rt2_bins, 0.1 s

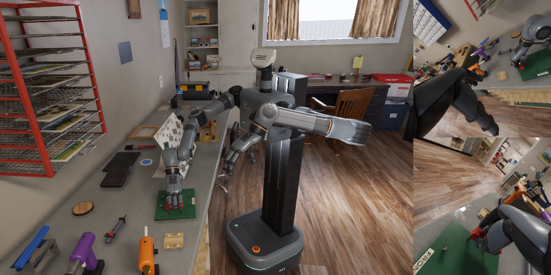R 632 157 821, 1 0 -100, 33 94 1, 14, tips 17 31 123, 25 61 124, 6 60 124, -14 60 121. L 438 364 1074, 0 0 -100, -100 0 0, 96, tips 17 13 122, 29 -106 123, 6 -107 125, -18 -107 121. Base. Camera 902 1078 1568, -38 -83 -41, -90 43 -4

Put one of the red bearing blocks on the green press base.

0 128 128 121 128 127 128 254 128 128 128 128 128 128 128 128 128 128 128 128 128 128 128 128 128 128 0 128 128 128 128 128 128 128 128 128 128 128 128 128 128 128
